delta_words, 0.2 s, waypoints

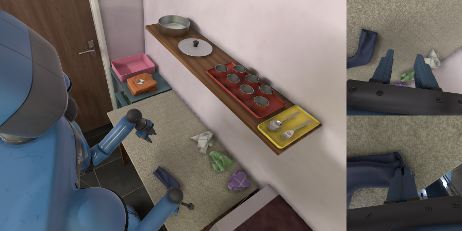R 75 1122 329, 0 100 3, -5 3 -100, 4. L -54 921 649, 35 93 15, 41 -29 87, 40. Base. Camera 1147, 5 75 66, 100 -7 0

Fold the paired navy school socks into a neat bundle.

R right 1 up 12 away 6 tipnear 2 close 1 L right 0 B500500500
